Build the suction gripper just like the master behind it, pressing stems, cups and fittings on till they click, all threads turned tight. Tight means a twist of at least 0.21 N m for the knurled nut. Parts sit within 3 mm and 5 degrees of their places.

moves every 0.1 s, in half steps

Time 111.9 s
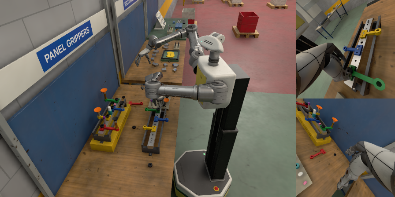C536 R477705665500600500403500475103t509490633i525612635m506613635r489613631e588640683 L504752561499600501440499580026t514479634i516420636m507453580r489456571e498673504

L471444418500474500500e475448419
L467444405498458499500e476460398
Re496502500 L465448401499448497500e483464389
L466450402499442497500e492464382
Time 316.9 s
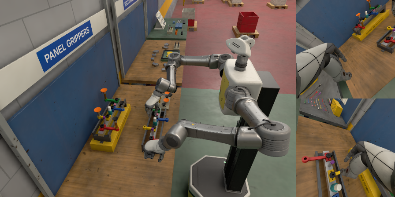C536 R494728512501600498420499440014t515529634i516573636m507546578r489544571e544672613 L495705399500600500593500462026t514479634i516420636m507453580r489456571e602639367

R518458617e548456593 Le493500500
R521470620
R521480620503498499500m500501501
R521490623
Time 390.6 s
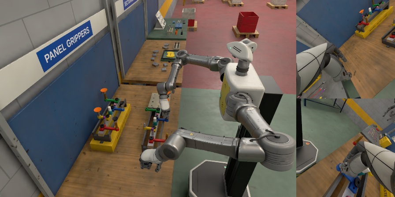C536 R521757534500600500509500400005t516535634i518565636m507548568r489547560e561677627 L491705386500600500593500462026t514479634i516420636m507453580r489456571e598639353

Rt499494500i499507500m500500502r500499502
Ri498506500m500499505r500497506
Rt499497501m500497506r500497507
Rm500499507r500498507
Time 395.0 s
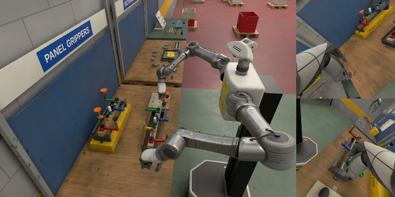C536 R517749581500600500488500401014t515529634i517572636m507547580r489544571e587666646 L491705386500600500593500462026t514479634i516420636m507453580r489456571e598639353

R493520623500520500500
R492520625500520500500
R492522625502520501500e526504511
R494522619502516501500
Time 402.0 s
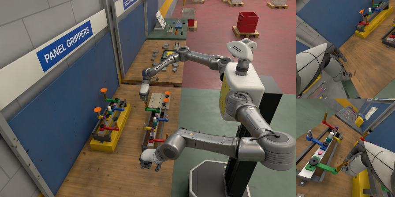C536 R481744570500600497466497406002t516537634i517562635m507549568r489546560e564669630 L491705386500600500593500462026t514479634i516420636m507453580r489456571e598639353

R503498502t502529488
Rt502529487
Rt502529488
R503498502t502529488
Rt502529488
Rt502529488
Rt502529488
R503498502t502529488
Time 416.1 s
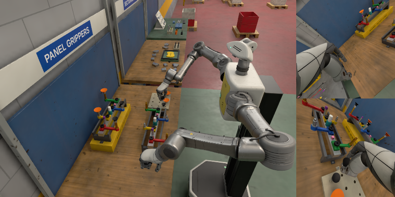C536 R515755589500600500417500444006t516535634i517567635m507549568r489546560e601670652 L491705386500600500593500462026t514479634i516420636m507453580r489456571e598639353

R474468381500472500500t502520493
R478468381498472499500t502520493e411496462
R483470382497472501500t502520493
R486472384499472502500t502520493
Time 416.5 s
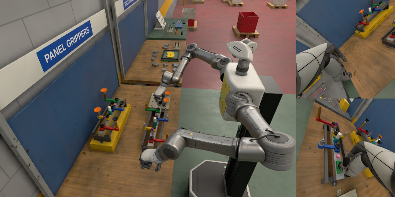C536 R509748564500600500431500428006t516535634i517567635m507549568r489546560e583670644 L491705386500600500593500462026t514479634i516420636m507453580r489456571e598639353

R490472381500470500500t502520493
R495472381500470500500t502520493
R501474378500472500500t502520493
R506476378500472500500t502520493e422494432
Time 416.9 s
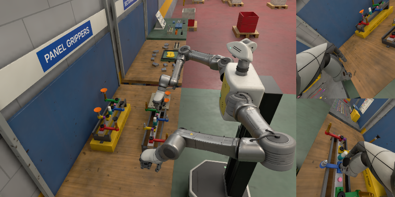C536 R508743538500600501447501415006t516535634i517567635m507549568r489546560e566670632 L491705386500600500593500462026t514479634i516420636m507453580r489456571e598639353

R509476380497474501500t502520493e422490423
R512476380497476501500t502520493
R519480379500478500500t502520493
R523482380500478500500t502520493
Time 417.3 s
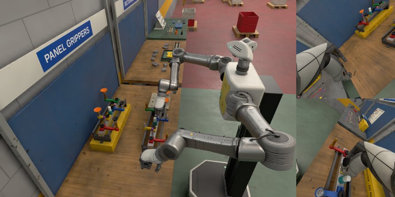C536 R510739513500600501464501407006t516535634i517567635m507549568r489546560e551668616 L491705385500600500593500462026t514479634i516420636m507453580r489456571e598638353

R526484379499480502500t502520493
R528488384497484501500t502520493
R527496398t502520493
R525502413t502520493e468516424
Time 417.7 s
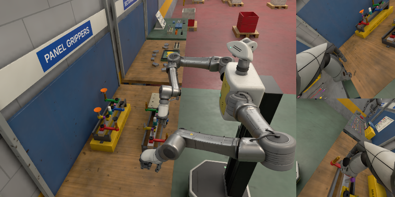C536 R515737488501600500474501403006t516535634i517567635m507549568r489546560e540671597 L491705385500600500593500462026t514479634i516420636m507453580r489456571e598638353

R521512440499500502500t502520493e479518444
R514518464t502520493e489522463
R506512485t502520493e495516481
Rt502520493e498508492
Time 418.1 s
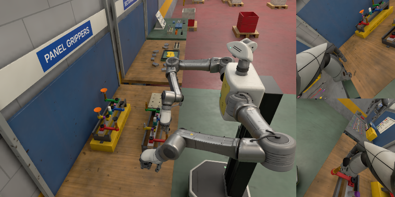C536 R517740478500600501474501403006t516535634i517567635m507549568r489546560e537674589 L491705385500600500593500462026t514479634i516420636m507453580r489456571e598639353

R503498502t502520493
Rt502520493
R503498502t502520493i503480492
R503502506497500501500t502520493
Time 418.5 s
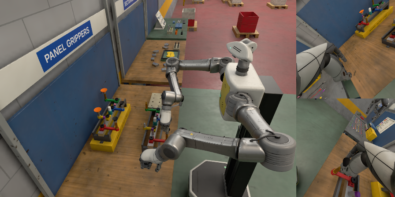C536 R517740478500600500474500403006t516535634i518567635m507549568r489546560e537674589 L491705386500600500593500462026t514479634i516420636m507453580r489456571e598639353

R504504509496500502500t502520493
R504508509t502520493
R501510505t502520493
R503510502t502520493
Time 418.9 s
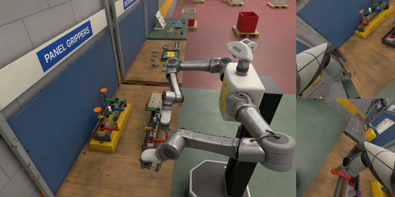C536 R517742480499600498474498403006t516535634i518567635m507549568r489546560e538677591 L491705386500600500593500462026t514479634i516420636m507453580r489456571e598639353

R503510502t502520493
R503510502t502519494
R503512502t502519494
R503508502t502519494i502480493
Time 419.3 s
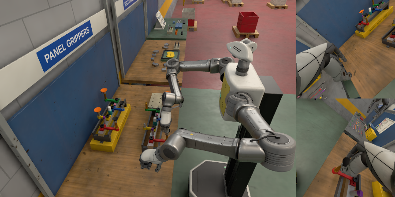C536 R517744479499600499474498403006t516535634i518567635m507549568r489546560e539679591 L491705385500600500593500462026t514479634i516420636m507453580r489456571e598639353

Rt502519493
Rt502519493
Rt502519494
Rt502515495i503484494
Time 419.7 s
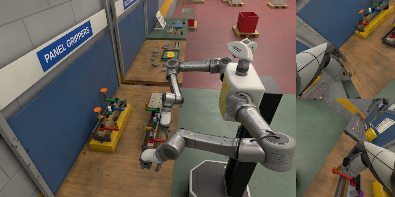C536 R517745479499600498474498403006t516535634i517567635m507549568r489546560e539679591 L491705386500600500593500462026t514479634i516420636m507453580r489456571e598639353

Rt500506498i501494498
Rt500499500i500501500
hold
Rt500499500
Ri500501500
Rt500498500i500502500
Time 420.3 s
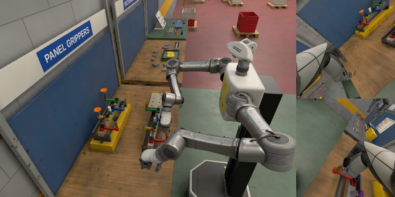C536 R518745480499600499474498403010t516533634i516570635m507549568r489546560e539679591 L491705385500600500593500462026t514479634i516420636m507453580r489456571e598639353

Rt499493500i500507500m500500502r500499503
Rt498490500i500509500m500497505r500499506
Rt498489500i500511500m500498508r500499507
Rt499492500i500507500m500499508r500499506
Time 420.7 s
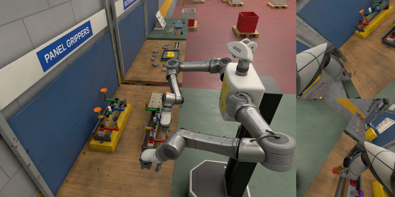C536 R518745480499600499474498403024t514522634i516580635m507546574r489545566e539679591 L491705386500600500593500462026t514479634i516420636m507453580r489456571e598639353

Rm500501507r500499505
Rr500499504
hold
R502496501
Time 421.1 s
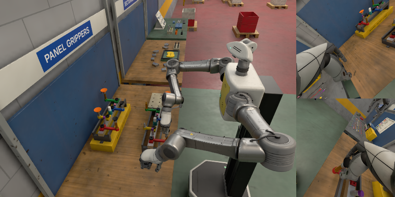C536 R518745480499600499474498403029t513519634i516582635m507547580r489544571e539679591 L491705386500600500593500462026t514479634i516420636m507453580r489456571e598639353

R502476501
R502454504
R505448512
R509460524501500498500
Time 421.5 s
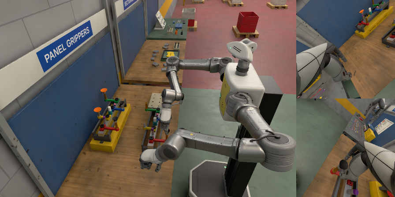C536 R518737481499600499474498403029t513519634i516582635m507547580r489544571e538674592 L491705385500600500593500462026t514479634i516420636m507453580r489456571e598639353

R511482534
R510502538503500499500
R508516526
R506520510
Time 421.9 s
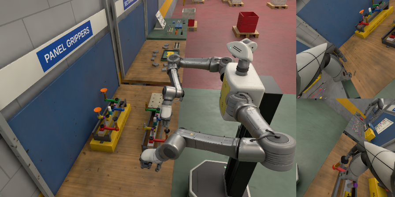C536 R519736486499600499474499403030t513519634i516584635m507547580r489544571e540672597 L491705386500600500593500462026t514479634i516420636m507453580r489456571e598639353

R504526505
R502532504
R501532505i501496501
R503532506
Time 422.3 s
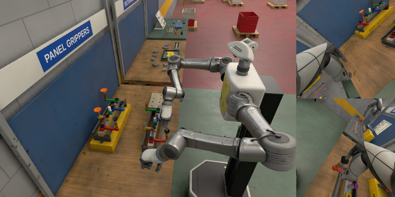C536 R519737486498600496475496403029t513519634i516583634m507547580r489544571e541674598 L492705386500600500593500462026t514479634i516420636m507453580r489456571e598639353

R503526506
R503516506
R501506505
R502496504i501496501
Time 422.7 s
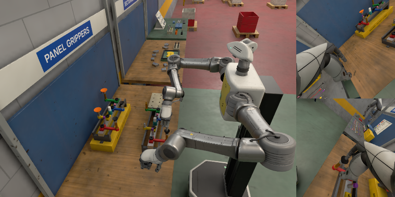C536 R519737486499600498474497403029t513519634i516583636m507547580r489544571e541673598 L491705385500600500593500462026t514479634i516420636m507453580r489456571e598639353

R504496505
R505496503
hold
hold
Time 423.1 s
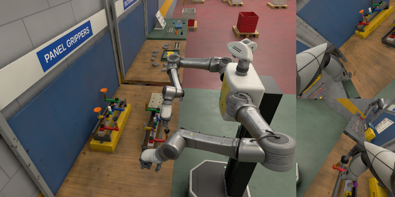C536 R519736487499600500474500403028t513519634i517580636m507547580r489544571e541672598 L491705386500600500593500462026t514479634i516420636m507453580r489456571e598639353

Ri500501499
Ri500502499
hold
R502500504
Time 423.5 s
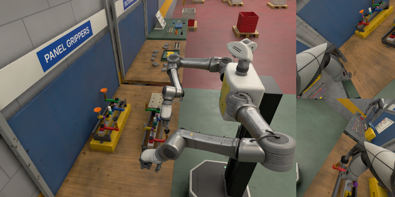C536 R519736487500600500474500403029t513519634i517582635m507547580r489544571e540671597 L491705385500600500593500462026t514479634i516420636m507453580r489456571e598639353

hold
hold
hold
R496488511t499496500i499504500
R485478522t499493500i500507500
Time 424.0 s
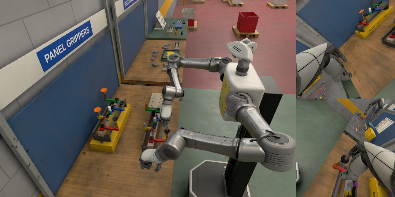C536 R519736488500600500474500403030t513519634i516583635m507547580r489544571e541671598 L491705385500600500593500462026t514479634i516420636m507453580r489456571e598639353

R470480545500502500500t499491500i500509500
R456490565500506500500t499494500
R445502584500512500500
R438510596500516500500e527490550
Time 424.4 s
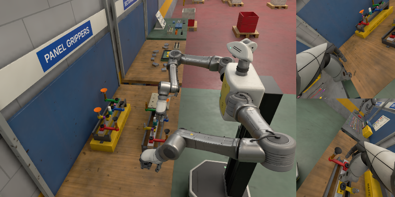C536 R510734500500600500470500405042t512510634i516591635m507547580r489544571e545666606 L491705386500600500593500462026t514479634i516420636m507453580r489456571e598639353

R441516602500520500500e530494552
R447518603500522500500e533498551
R456522604502524501500
R461522607502526501500
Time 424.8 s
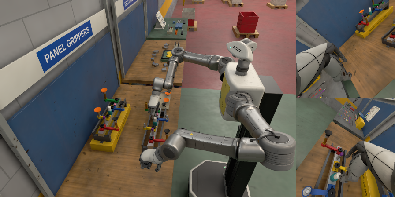C536 R498738521500600500456500410043t512510634i516592635m507547580r489544571e552666618 L491705386500600500593500462026t514479634i516420636m507453580r489456571e598639353

R473526611500528500500
R482526612500528500500
R494528614502528501500
R504530613502528501500
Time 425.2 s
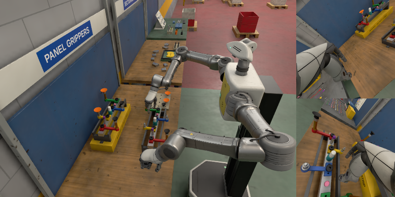C536 R493743544500600500439500421043t512510634i516592635m507547580r489544571e563669630 L491705386500600500593500462026t514479634i516420636m507453580r489456571e598639353

R515530610500528500500e564510553
R524530611500528500500
R534530610502528501500
R540530606500528500500
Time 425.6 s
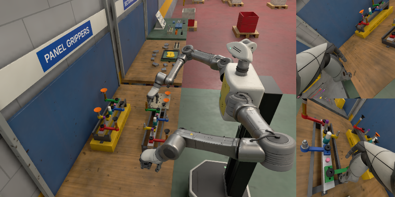C536 R497750567500600500424500435043t512510634i516592635m507547580r489544571e578672641 L491705386500600500593500462026t514479634i516420636m507453580r489456571e598640353

R549532602500526500500
R555532601500526500500
R559532599500524500500
R563532594500520500500
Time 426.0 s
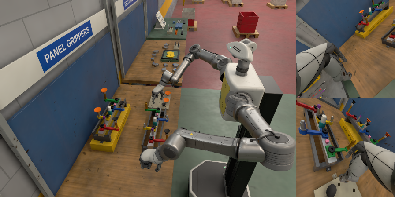C536 R507757588500600500413500451043t512510634i516592635m507547580r489544571e596674650 L491705386500600500593500462026t514479634i516420636m507453580r489456571e598640353

R567532592500518500500
R567532587500514500500e572490519
R561530574500510500500e559484513
R552526562
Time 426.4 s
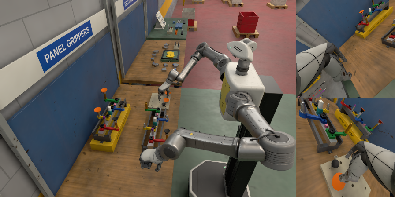C536 R520763606500600500408500460043t512510634i516592635m507547580r489544571e612672654 L491705386500600500593500462026t514479634i516420636m507453580r489456571e598639353

R538526545
R528522532
R514512515
hold
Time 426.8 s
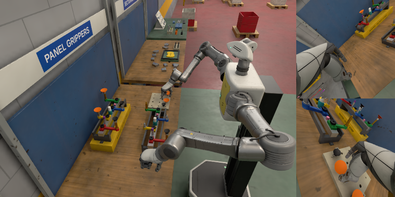C536 R526768614500600500408500461043t512510634i516592635m507547580r489544571e618671655 L491705386500600500593500462026t514479634i516420636m507453580r489456571e598639353

R503498499
R503498499
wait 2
R500520500
R500542500502500501500
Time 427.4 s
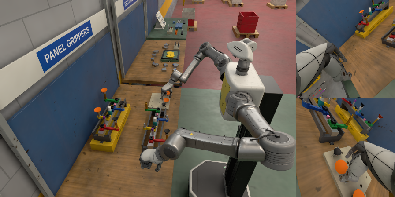C536 R526770614500600500408500460043t512510634i516592635m507547580r489544571e617672655 L491705386500600500593500462026t514479634i516420636m507453580r489456571e598639353

R502550501
R503542499
R503524499
hold
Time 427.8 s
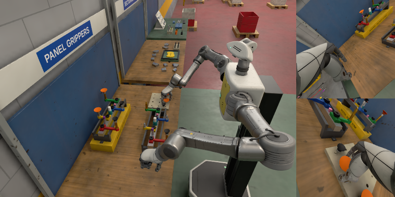C536 R526778614500600501408500461043t512510634i516592635m507547580r489544571e617680654 L491705386500600500593500462026t514479634i516420636m507453580r489456571e598639353

hold
Rt501502500i500497500
Rt501505500i500494500
hold
Ri500495500
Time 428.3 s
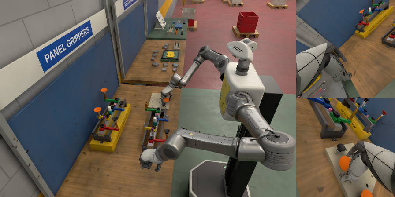C536 R526778614500600501408500461036t513514634i516587635m507547580r489544571e617680654 L491705386500600500593500462026t514479634i516420636m507453580r489456571e598639353

Rt500502500i500495500
Ri500495500
Ri500496500
Rt501502500i500496500
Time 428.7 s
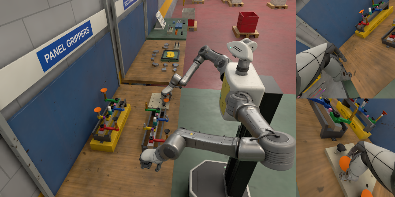C536 R526778614500600501408500461032t513516634i516581635m507547580r489544571e617680654 L491705386500600500593500462026t514479634i516420636m507453580r489456571e598639353

Rt501503500i500496500
Rt501504500i500496500
Rt501504500i500496500
Rt501504500i500496500
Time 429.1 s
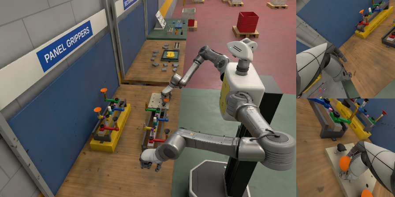C536 R526778614500600501408500461026t514520634i517577635m507547580r489544571e617680654 L491705386500600500593500462026t514479634i516420636m507453580r489456571e598639353

Rt501504500i500496500
Rt500501500i500499500
Rt500504499i500496499m500500499r500500499
Rt500509499i501492498m500500497r500500497
Rt500511499i501490498m500500496
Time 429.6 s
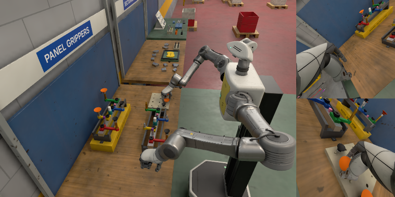C536 R526778614500600501408500461022t514522634i517574635m507547578r489544570e617680654 L491705386500600500593500462026t514479634i516420636m507453580r489456571e598639353

Rt500510498r500500497
Rt500510498i501491498m500500497r500500497
Rt500510498m500500497r500500497
Rt500509499i501491498m500500497r500500497
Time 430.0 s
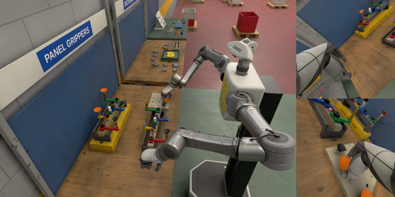C536 R526778614500600501408500461018t514525633i517572634m507547574r489544566e617680654 L491705386500600500593500462026t514479634i516420636m507453580r489456571e598639353

R502496501t500508499m500500497r500501497
R502476501t500508499m500500497r500501497
R501450498t500508499m500500497r500501497
R495422493t500508499m500500497
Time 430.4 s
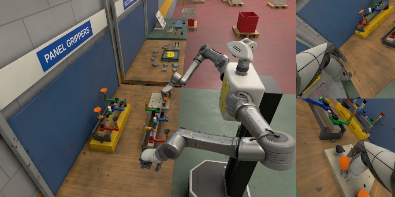C536 R526773614499600501408500461017t514525633i517571634m507547570r489545562e617676655 L491705386500600500593500462026t514479634i516420636m507453580r489456571e598639353

R487406483t500508499m500501498r500501498
R467400465t500508499m500501498
R448406447t499508499r499501499
R432422430t499508499
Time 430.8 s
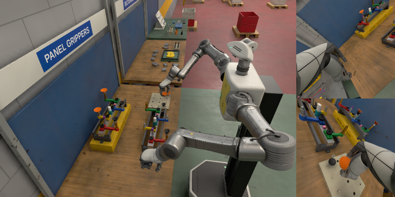C536 R519754607499600501408500461017t515526634i517570634m507548568r489546560e613666654 L491705386500600500593500462026t514479634i516420636m507453580r489456571e598639353

R424436419t499507498e416496481
R421448413500498500500t500509498i501491499
R421456408t500509498
R427464402t500509498
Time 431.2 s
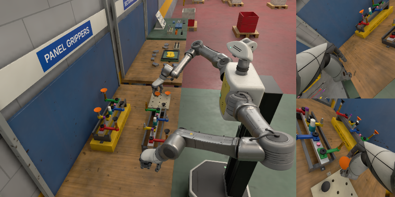C536 R503743589500600500408500460016t515527633i517570635m507548568r488546560e595667649 L491705386500600500593500462026t514479634i516420636m507453580r489456571e598639353

R429470399t500509499
R435476393t499509499
R438480391499498502500t499508499e398518437
R445486387t499509498e404518431
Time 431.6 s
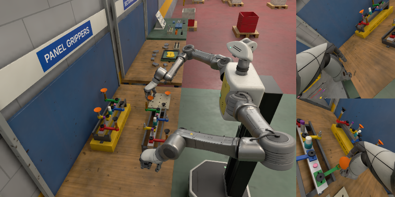C536 R488738567500600500409501459016t515526634i517570635m507548568r488546560e574671639 L491705386500600500593500462026t514479634i516420636m507453580r489456571e598639353

R452492382t499509498e410518427
R463498380t499509498
R473502378t499508498
R481506376t499508499
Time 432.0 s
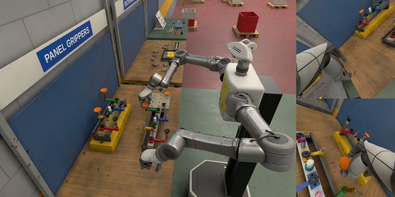C536 R479737541500600500409500459015t515527633i517570635m507548568r488546560e557675623 L491705385500600500593500462026t514479634i516420636m507453580r489456571e599640353

R490516381t499508499
R498522395499498502500t499508499e451530421
R503526414t499509498
R504530445t499509498
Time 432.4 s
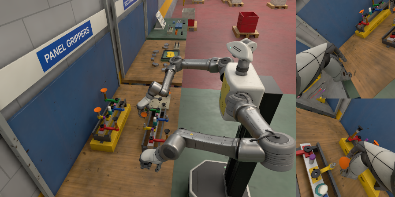C536 R478742519500600500409500458016t515527634i517570635m507548568r488546560e546681607 L491705385500600500593500462026t514479634i516420636m507453580r489456571e598639353

R505532471t499509498
R504520489t499508498
Rt499509498
Rt499509498
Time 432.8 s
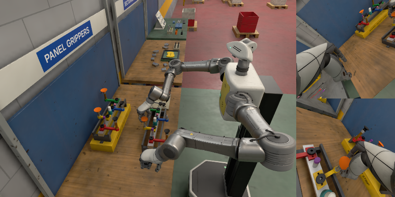C536 R478746515500600500409500458017t515526634i517570635m507548568r488546560e545685603 L491705386500600500593500462026t514479634i516420636m507453580r489456571e598639353

Rt499510498
Rt499510498
Rt499510498
R502500501501500498500t499511498
R501502503503500495500t499511498
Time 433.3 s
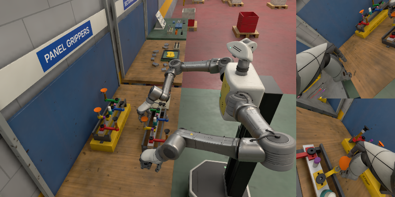C536 R478747514501600501409501458020t514524634i517571635m507548568r488546560e545685603 L491705386500600500593500462026t514479634i516420636m507453580r489456571e598639353

R501506503503500495500t499512498
R502508501t499512498
R502510501t500512498
R503510502t500513498
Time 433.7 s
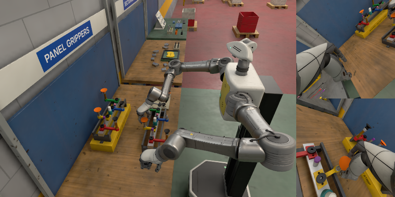C536 R478749514503600502409503458021t514523634i517572635m507548568r488546560e544685602 L491705385500600500593500462026t514479634i516420636m507453580r489456571e598639353

R503510502t500513498
R503510502t500513498
R501508503t500513498
Rt500513498
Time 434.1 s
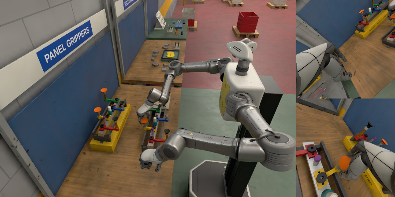C536 R478751515503600502409503458021t514523634i517572635m507548568r488546560e545687601 L491705386500600500593500462026t514479634i516420636m507453580r489456571e598639353

R503498502t500513498
Rt500513498
Rt500513498
Rt500513498
Rt500513498
Rt500513498
R503498502t500513498
Rt500513498
Rt500513498
Rt500513498
Rt500510499i501492498
Rt500503500i500497500
Rt500499500i500500501
Ri500501500
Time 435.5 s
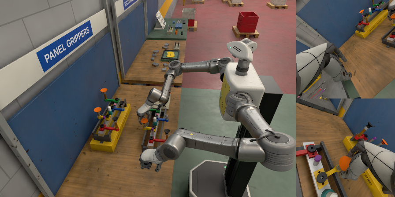C536 R478751515503600502409503458025t514520634i517575636m507548568r488546560e545687601 L491705385500600500593500462026t514479634i516420636m507453580r489456571e598639353

hold
Rt500500499i500499499
Rt499498500i500502500
Rt499493500i500509500m500499504r500499503
Rt498490500i500515499m500499506r501498506
Rt499490500i500513500m500500506r501497507
